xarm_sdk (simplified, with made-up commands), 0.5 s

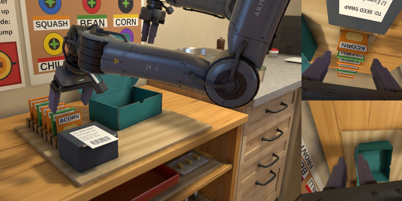R 668 -141 275, 14 14 -98, -99 0 -14, 26. L 551 327 146, 50 -6 -87, 12 99 0, 85. Base. Camera -111 760 406, 61 -73 -31, -76 -65 1
right.set_servo_cartesian([667.6, -141.1, 274.5, -171.6, 7.9, -88.8])
right.set_gripper_position(235)
left.set_servo_cartesian([550.5, 327.5, 146.5, -179.9, 30.1, 173.0])
left.set_gripper_position(772)
base.move(0.0, 0.0, 0.0)

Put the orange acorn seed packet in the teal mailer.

right.set_servo_cartesian([667.6, -140.8, 274.5, -171.6, 7.9, -88.8])
left.set_servo_cartesian([558.9, 327.6, 103.6, -180.0, 30.0, 173.0])
left.set_gripper_position(745)
base.move(0.2, 0.2, 0.0)
